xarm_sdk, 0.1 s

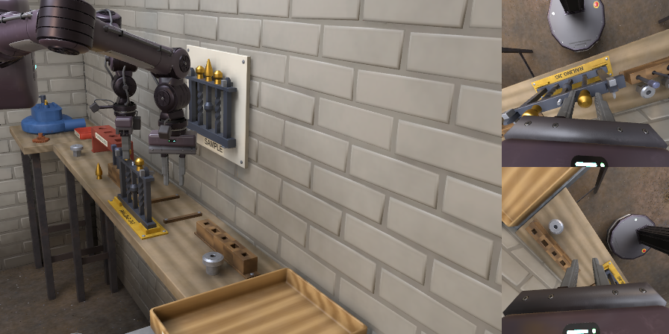R 431 -340 1040, 0 1 -100, -94 35 1, 26. L 372 19 1011, 0 0 -100, 25 97 0, 36. Base. Camera 159 -1477 1458, 37 88 -31, 93 -38 3
right.set_servo_cartesian([431.1, -340.4, 1039.7, 179.7, 0.4, -110.6])
right.set_gripper_position(201)
left.set_servo_cartesian([372.3, 18.7, 1011.1, -180.0, -0.3, 165.5])
left.set_gripper_position(276)
base.move(0.0, 0.0, 0.0)

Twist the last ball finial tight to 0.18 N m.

right.set_servo_cartesian([431.0, -340.7, 1039.8, 179.7, 0.3, -110.6])
left.set_servo_cartesian([371.6, 18.7, 1010.2, -180.0, -0.3, 165.8])
left.set_gripper_position(130)
base.move(-0.1, 0.0, 0.0)
